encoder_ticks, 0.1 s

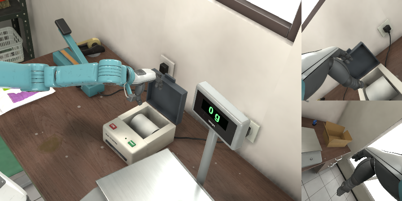R joints 121 13 -83 103 79 -97 89, 450 11 428, 0 0 -100, 100 0 0, 96, tips 15 -12 123, 21 106 124, 4 106 125. L joints 0 51 28 106 7 -86 56, 393 670 217, 11 28 -95, -33 -89 -30, 74, tips 15 -2 124, 21 -91 126, 4 -91 125. Torso joints 313. Camera 771 -192 1016, -30 69 -66, 89 46 8
3429,2195,1107,3221,2947,944,3058,96,15,-12,123,21,106,124,4,106,125,2045,2626,2371,3256,2123,1071,2681,74,15,-2,124,21,-91,126,4,-91,125,313

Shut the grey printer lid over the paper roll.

3429,2194,1107,3221,2947,944,3058,96,15,-12,123,21,106,124,4,106,125,2046,2644,2381,3287,2103,1055,2681,74,15,-2,124,21,-91,126,4,-91,125,313
